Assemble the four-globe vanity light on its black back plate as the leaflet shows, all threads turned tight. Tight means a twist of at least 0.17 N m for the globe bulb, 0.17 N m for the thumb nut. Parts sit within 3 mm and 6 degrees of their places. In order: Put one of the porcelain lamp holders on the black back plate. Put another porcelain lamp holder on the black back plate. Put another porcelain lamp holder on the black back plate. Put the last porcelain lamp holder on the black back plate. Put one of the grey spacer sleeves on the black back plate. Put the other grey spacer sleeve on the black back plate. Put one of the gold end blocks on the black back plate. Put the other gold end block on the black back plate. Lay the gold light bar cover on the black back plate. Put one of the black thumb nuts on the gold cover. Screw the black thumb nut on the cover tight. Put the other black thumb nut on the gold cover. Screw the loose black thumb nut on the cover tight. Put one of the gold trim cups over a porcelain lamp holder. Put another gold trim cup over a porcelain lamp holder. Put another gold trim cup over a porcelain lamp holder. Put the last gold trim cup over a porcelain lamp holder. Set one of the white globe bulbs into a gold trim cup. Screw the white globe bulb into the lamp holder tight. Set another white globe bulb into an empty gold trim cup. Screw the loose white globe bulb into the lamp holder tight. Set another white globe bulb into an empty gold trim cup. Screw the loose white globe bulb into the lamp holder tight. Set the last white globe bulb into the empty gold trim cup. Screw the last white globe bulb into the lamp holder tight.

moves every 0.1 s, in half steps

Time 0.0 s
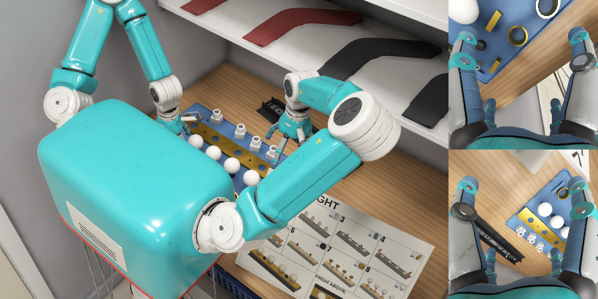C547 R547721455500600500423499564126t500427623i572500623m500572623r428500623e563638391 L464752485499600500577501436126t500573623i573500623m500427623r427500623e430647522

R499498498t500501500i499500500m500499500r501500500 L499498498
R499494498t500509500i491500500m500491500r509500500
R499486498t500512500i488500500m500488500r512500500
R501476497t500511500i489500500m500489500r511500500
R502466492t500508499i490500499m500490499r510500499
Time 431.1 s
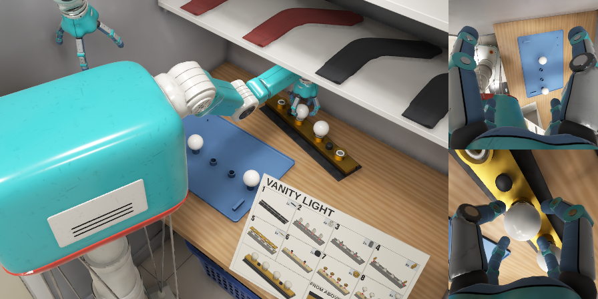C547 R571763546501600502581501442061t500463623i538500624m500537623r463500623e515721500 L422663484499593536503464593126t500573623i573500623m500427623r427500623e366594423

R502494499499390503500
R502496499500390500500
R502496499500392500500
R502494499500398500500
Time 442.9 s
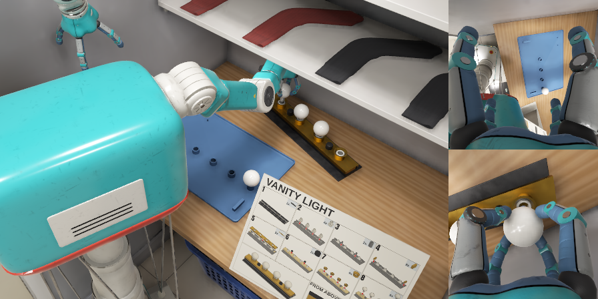C547 R555760567500600502546498589045t500471623i529500623m500530623r470500623e526713499 L422663484499593536503464593126t500573623i573500623m500427623r427500623e367594423

R497506499i483499494r517499494
R499508498i483499494r517499494
R499508498i483499494r517499494
R500508500i483499494r517499494
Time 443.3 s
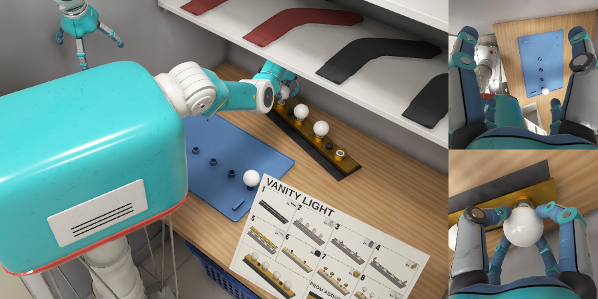C547 R555762567500600502546498589045t500471623i529500623m500530623r470500623e525714499 L422663484499593536503464593126t500573623i573500623m500427623r427500623e367594423

R500508500i483499494r517499494
R502508499i483499494r517499494
R501508497i483499494r517499494
R499508498i483499494r517499494
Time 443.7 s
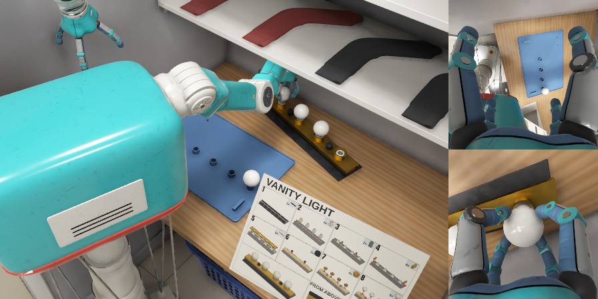C547 R555764567501600503546497589045t500471623i529500623m500530623r471500623e525714499 L422663484500593536503464593126t500573623i573500623m500427623r427500623e367594423

R500498500i483499494r517499494
Ri483499494r517499494
Ri483499494r517499494
Ri483498494r517498494
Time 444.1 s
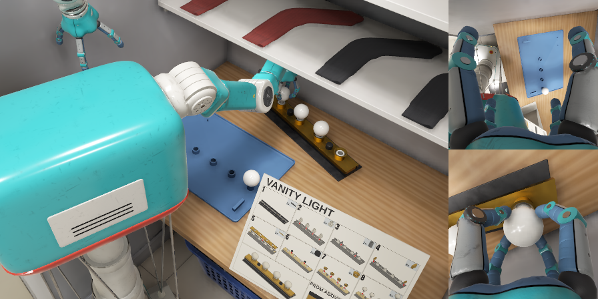C547 R555764567501600502546498589045t500471623i529500623m500530623r471500623e525714499 L422663484499593536503464593126t500573623i573500623m500427623r427500623e367594423

Ri483498494r517498494
Ri483498494r517498494
R501498497500502500500i483498494r517498494
R499498498500520500500i483498494r517498494
R499498498500544500500i483498494r517498494
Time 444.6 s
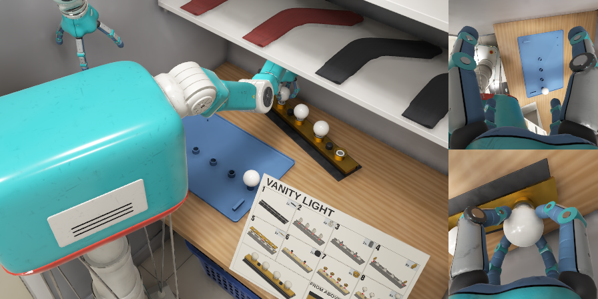C547 R555764567501600502552498585045t500471623i529500623m500530623r471500623e525714499 L422663484499593536503464593126t500573623i573500623m500427623r427500623e367594423

R499500498503568501500i483498494r517498494
R499500498503588501500i483498494r517498494
R499498498500596500500i483498494r517498494
R500500500500598500500i483498494r517498494
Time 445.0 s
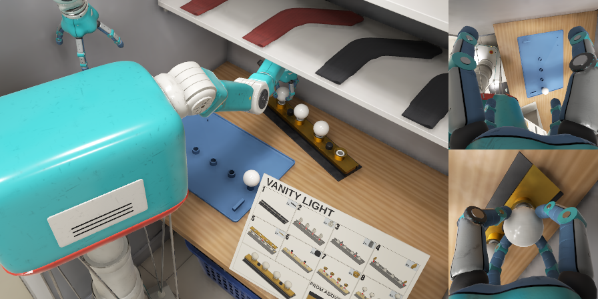C547 R555764567501600503592498540045t500472623i529500623m500530623r471500623e521715501 L422663484499593536503464593126t500573623i573500623m500427623r427500623e367594423

R501500497501598502500i483498494r517498494
R501498497501598502500i483498494r517498494
R501500497500600500500i483498494r517498494
R499500498500600500500i483498494r517498494
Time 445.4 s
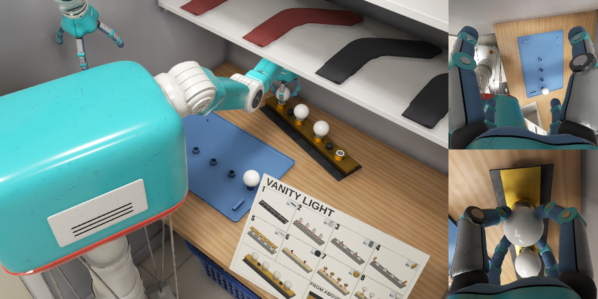C547 R556764567500600502595501467045t500471623i529500623m500530623r471500623e518715503 L422663484499593536503464593126t500573623i573500623m500427623r427500623e367594423

R499498498502600499500i483498494r517498494
R501498497502598499500i482498494r517498494
R501498497500566500500i482498494r517498494
R499498498500526500500i483498494r517498494
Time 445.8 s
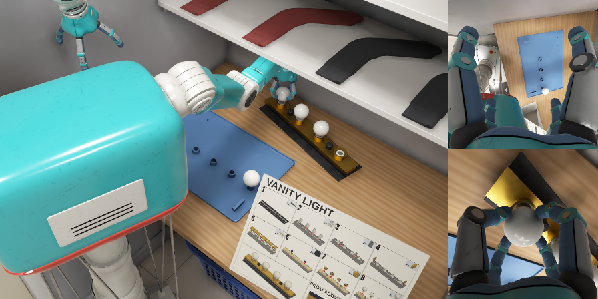C547 R556764567500600503555502417045t500471623i529500623m500530623r471500623e514715506 L422663484499593536503464593126t500573623i573500623m500427623r427500623e367594423

R501498497500506500500i482498493r516498494
Ri482498493r517498494
Rt500509497i485498495m500487496r514498495
R499498498500496500500t500504499i494499499m500494499r506499499
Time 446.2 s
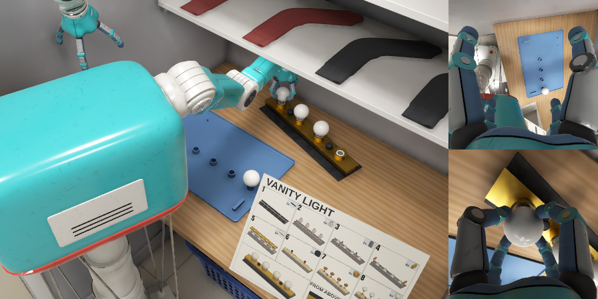C547 R556764567500600503553502415045t500471623i529500623m500530623r471500623e514715506 L422663484499593536503464593126t500573623i573500623m500427623r427500623e367594423

R499498498500492500500t500499500i501500500m500501500r499500500
R499498498500478500500t500498500i502500500m500502500r498500500
R499498498500458500500t500497500i503500500m500503500r497500500
R502498499499432498500
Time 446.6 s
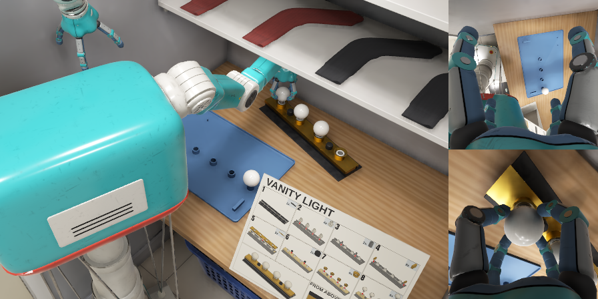C547 R556764567500600503566502425050t500469623i533500624m500532623r469500623e515715505 L422663484499593536503464593126t500573623i573500623m500427623r427500623e367594423

R502498499499412498500r498500500
R502498499500404500500
R500496500500402500500t500499500i501500500r499500500
R502496499498400501500r499500500
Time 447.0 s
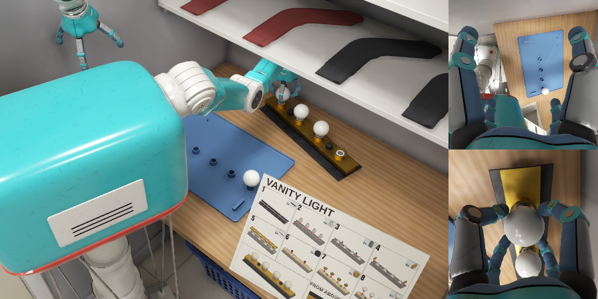C547 R556764567501600503599499485053t500467623i534500624m500533623r467500623e518716502 L422663484499593536503464593126t500573623i573500623m500427623r427500623e366594423

R502498499498400501500t500499500r499500500
R502498499500402500500t500499500
R500496500500402500500
R500498500500402500500
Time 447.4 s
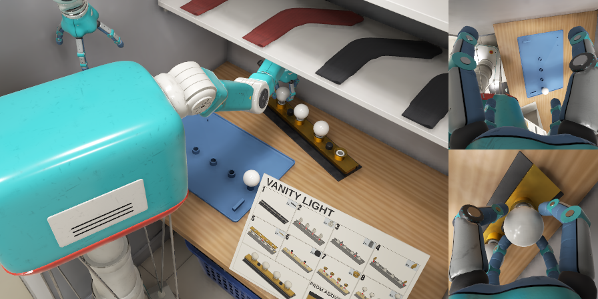C547 R555764567501600503582498557054t500466623i534500624m500533623r466500623e523715500 L422663484499593536503464593126t500573623i573500623m500427623r427500623e366594423

R500498500500402500500
R500498500498400501500m500501500
R500498500498400501500
R502498499500400500500
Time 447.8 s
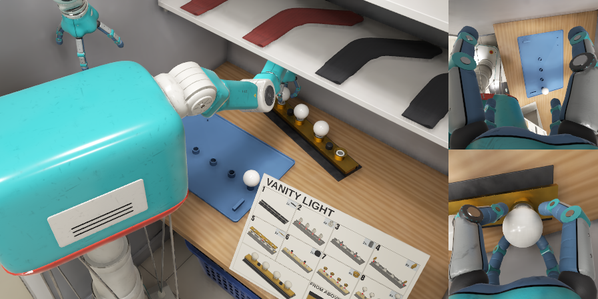C547 R555764567500600502521498598054t500466623i534500624m500534623r466500623e527713498 L422663484499593536503464593126t500573623i573500623m500427623r427500623e366594423

R499496498500400500500
R499496498499400498500
R500496500499402498500
R502498499500400500500
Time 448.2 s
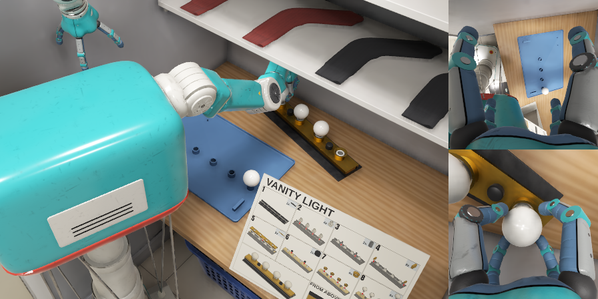C547 R555764567501600502449498586055t500466623i534500624m500534623r466500623e530712496 L422663484499593536503464593126t500573623i573500623m500427623r427500623e366594423

R500498500500404500500
R500498500498434501500
R500498500500474500500
hold
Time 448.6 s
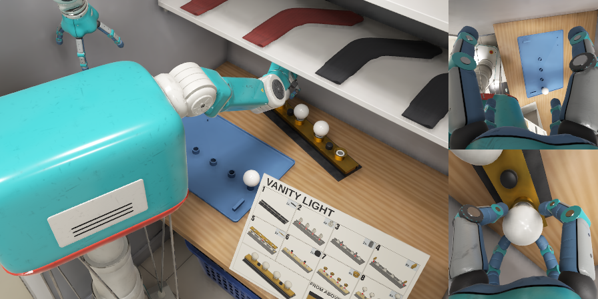C547 R555764567500600503415499552055t500466623i534500624m500534623r466500623e532710496 L422663484499593536503464593126t500573623i573500623m500427623r427500623e367594423

R501498497500500500500
R502496499
Rt500502500i497500500m500498500r502500500
Rt500504500i494500500m500495500r505500500
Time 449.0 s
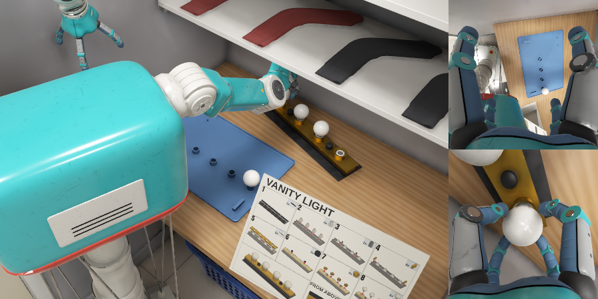C547 R555764567500600503415499552054t500466623i534500624m500534623r466500623e532710496 L422663484499593536503464593126t500573623i573500623m500427623r427500623e367594423

R503496498500502500500t500504500
R503496498500506500500t500505500i494500500m500495500r505500500
R501498497500508500500t500499500i499500499m500498500r500500499
R499498498500518500500t500504499i492500497m500494498r507500498
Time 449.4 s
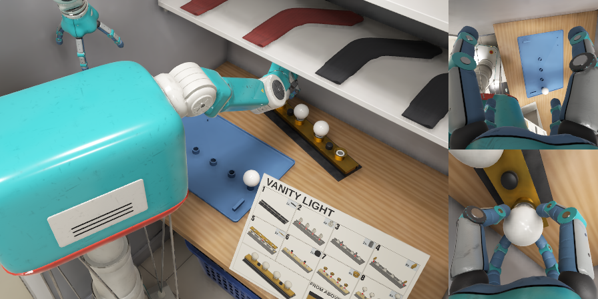C547 R555764567500600503417499555048t500469623i531500624m500531623r469500624e532710496 L422663484499593536503464593126t500573623i573500623m500427623r427500623e367594423

R502498499500532500500t500508497i486500495m500487496r513500496
R502498499500558500500t500513496i481500493m500483494r519500494
R502498499500582500500
R501498497501594502500t500511496i483500494r517500494
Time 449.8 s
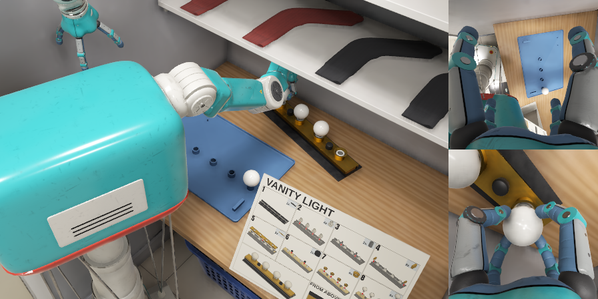C547 R555764567501600502446498584045t500471623i529500623m500529623r471500623e531711497 L422663484499593536503464593126t500573623i573500623m500427623r427500623e367594423

R501498497503600501500e481516506
R501498497502600499500
R500498500500600500500
R500498500501600502500
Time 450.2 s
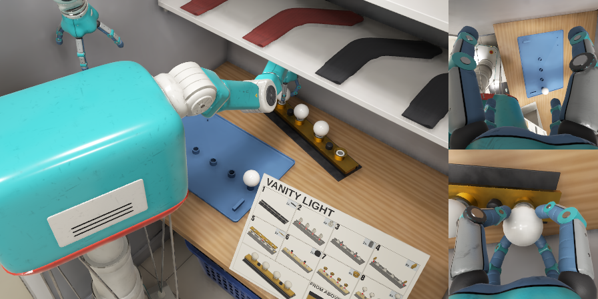C547 R556764567501600502518498598045t500471622i529500623m500529623r471500623e527713498 L422663484499593536503464593126t500573623i573500623m500427623r427500623e367594423

R501498497501600502500
R501498497500598500500
R501498497500598500500
R499498498502600499500
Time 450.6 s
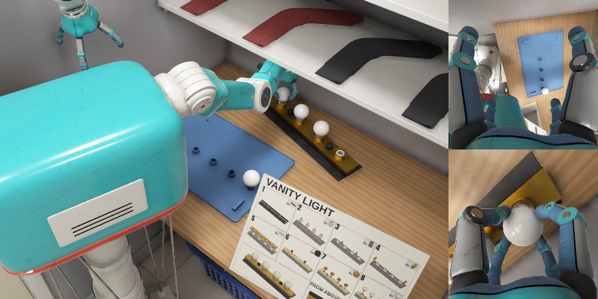C547 R556764567500600502580499560045t500471622i529500623m500529623r471500623e523714500 L422663484499593536503464593126t500573623i573500623m500427623r427500623e367594423

R501498497502600499500
R501498497500600500500
R499498498500600500500
R499498498502598499500
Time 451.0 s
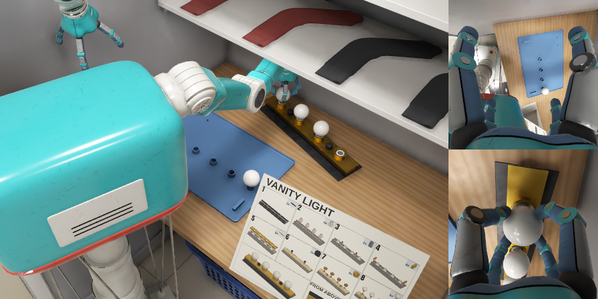C547 R556764567500600502599500489045t500471622i529500623m500529623r471500623e519715503 L422663484499593536503464593126t500573623i573500623m500427623r427500623e367594423

R501498497502598499500
R501498497500598500500
R501498497500596500500
R499498498502566499500
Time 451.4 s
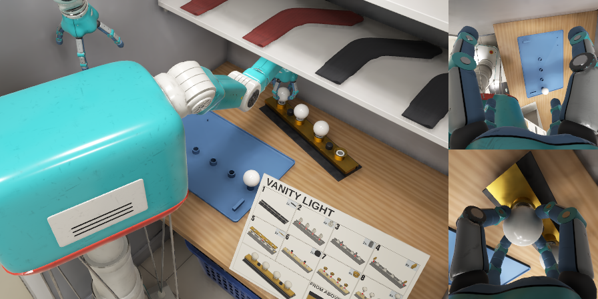C547 R556764567500600502566502425045t500471622i529500623m500529623r471500623e515715505 L422663484499593536503464593126t500573623i573500623m500427623r427500623e367594423

R499498498502528499500
hold
hold
R500498500499496498500t500509497i485500495m500487495r514500495
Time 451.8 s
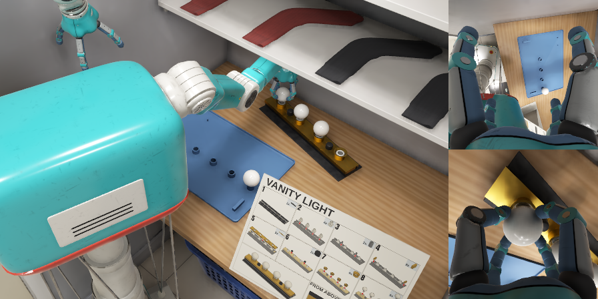C547 R556764567500600503556502417045t500471622i529500623m500529623r471500623e514715505 L422663484499593536503464593126t500573623i573500623m500427623r427500623e367594423

R502498499500490500500t500504499i494500498m500494498r506500498
R501498497500474500500t500499500i501500500m500501500r499500500
R501500497500454500500t500498500i502500500m500502500r498500500
R500500500500430500500t500497500i503500500m500503500r497500500
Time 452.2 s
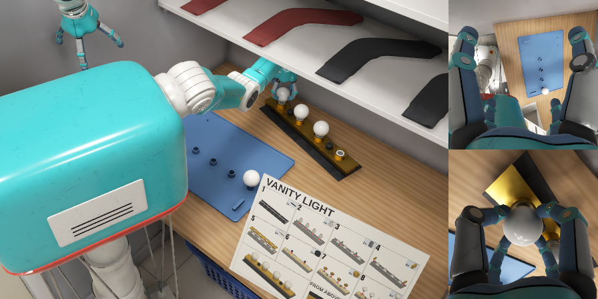C547 R556764567500600503571502430048t500469623i531500623m500531623r469500623e515715505 L422663484499593536503464593126t500573623i573500623m500427623r427500623e367594423

R502500499499410498500
R502498499499402498500
R502496499500400500500
R500496500498400501500
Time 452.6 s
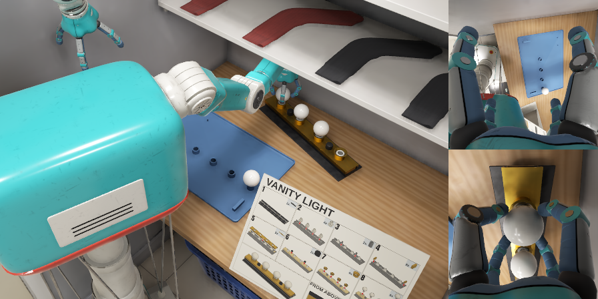C547 R556764567501600503600499493052t500467623i533500623m500532623r467500623e519715502 L422663484499593536503464593126t500573623i573500623m500427623r427500623e366594423

R500498500498402501500t500501500
R502498499500402500500
R501498497500400500500t500499500i501500500m500501500
R499496498500400500500t500499500r499500500
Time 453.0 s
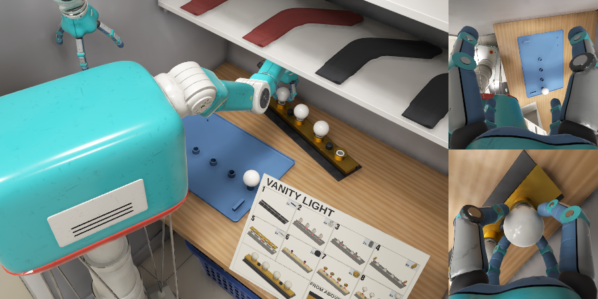C547 R556764567501600503577498563052t500467623i533500623m500533623r467500623e523715500 L422663484499593536503464593126t500573623i573500623m500427623r427500623e366594423

R502496499498402501500
R502498499498400501500
R500498500500402500500m500501500
R500498500500400500500
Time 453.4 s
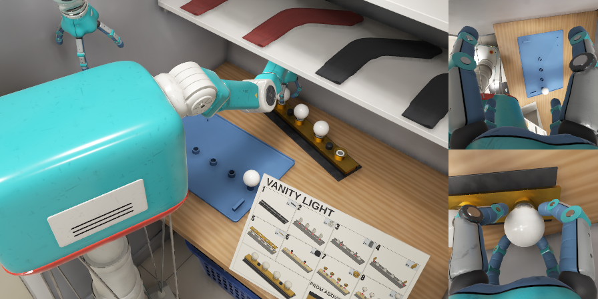C547 R556764567500600503514497599054t500466623i534500623m500533623r466500623e527713498 L422663484499593536503464593126t500573623i573500623m500427623r427500623e366594423

R500498500500400500500
R500496500500402500500t500499500
R502498499499402498500
R502496499499400498500
